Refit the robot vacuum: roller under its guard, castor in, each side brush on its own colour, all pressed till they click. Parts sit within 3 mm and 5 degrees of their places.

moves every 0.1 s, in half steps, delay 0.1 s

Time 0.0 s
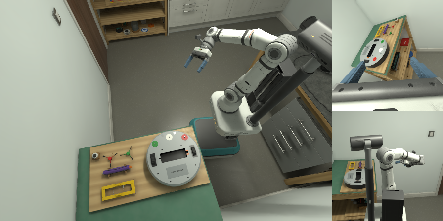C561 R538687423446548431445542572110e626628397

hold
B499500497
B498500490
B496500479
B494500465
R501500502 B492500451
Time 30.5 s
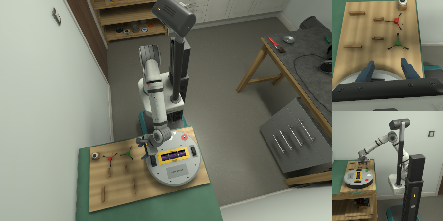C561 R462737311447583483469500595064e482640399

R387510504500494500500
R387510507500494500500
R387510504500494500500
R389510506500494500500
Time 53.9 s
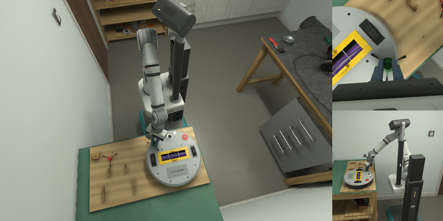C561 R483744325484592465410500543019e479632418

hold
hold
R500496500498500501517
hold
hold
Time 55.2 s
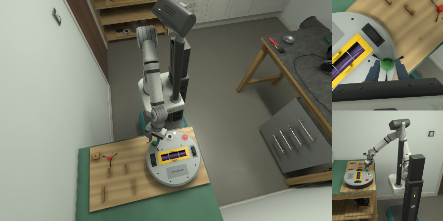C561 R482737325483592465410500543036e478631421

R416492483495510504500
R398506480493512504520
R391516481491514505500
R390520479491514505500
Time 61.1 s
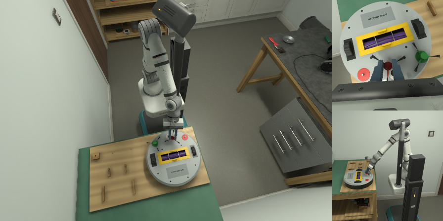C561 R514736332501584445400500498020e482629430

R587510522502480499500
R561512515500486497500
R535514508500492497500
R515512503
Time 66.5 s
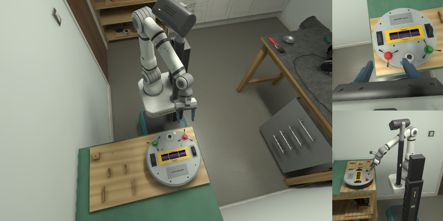C561 R529711348508584446401500485070e473627449

done
